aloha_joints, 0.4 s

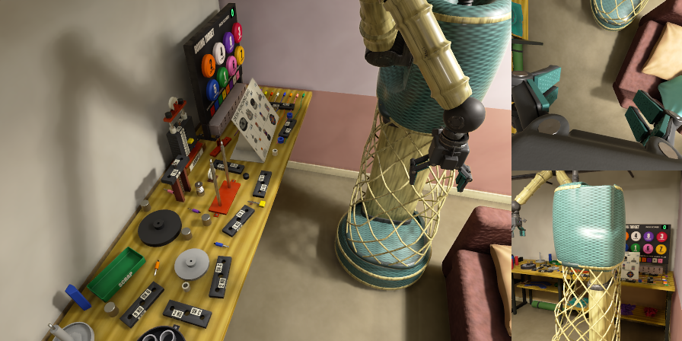R joints 144 14 34 121 -46 -43 60, 590 -42 476, 0 0 -100, 0 100 0, 112. Torso joints 845. Base. Camera 1366 -297 1194, -68 -25 -69, -29 96 -7
[2.516, 0.251, 0.599, 2.120, -0.807, -0.758, 1.047, 1.00, 0.845, 0.000, 0.000, 0.000]

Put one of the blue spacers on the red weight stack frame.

[2.512, 0.251, 0.599, 2.116, -0.806, -0.760, 1.044, 1.00, 0.845, -0.036, 0.000, 0.000]
